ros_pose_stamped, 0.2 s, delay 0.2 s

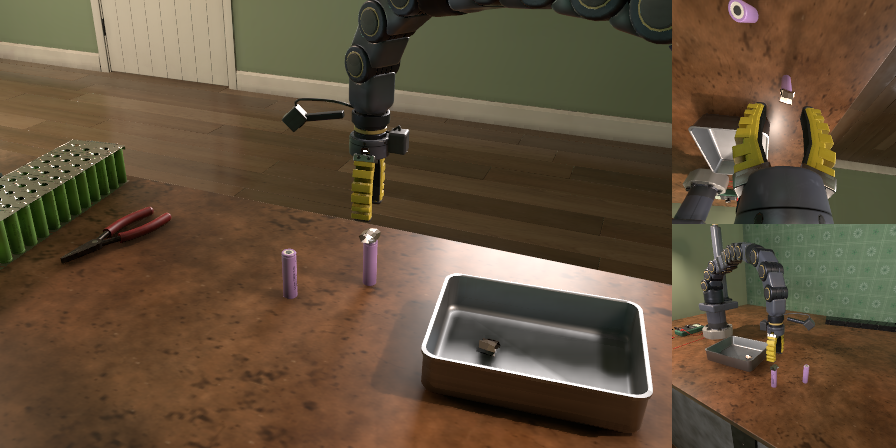R 524 -213 124, 0 1 -100, 13 -99 -1, 40. Camera 237 513 486, 37 -81 -45, -91 -42 0
pose: {position: {x: 0.5237, y: -0.2129, z: 0.1243}, orientation: {x: -0.998, y: -0.067, z: -0.002, w: 0.004}}
gripper: {position: 0.0400}

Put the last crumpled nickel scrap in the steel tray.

pose: {position: {x: 0.5227, y: -0.2146, z: 0.1104}, orientation: {x: -0.999, y: -0.032, z: -0.003, w: 0.003}}
gripper: {position: 0.0378}
